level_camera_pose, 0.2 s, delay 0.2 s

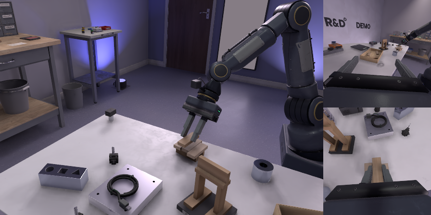R 100 417 666, -41 78 -48, -75 0 66, 27. L 778 308 391, -99 7 -9, -9 0 100, 110. Base. Camera 493, 1 43 90, 100 -3 0
R525604417459578452425500566027 L694577348401507491491500600110 B500500500

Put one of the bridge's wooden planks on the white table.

R501605421459577452424500565021
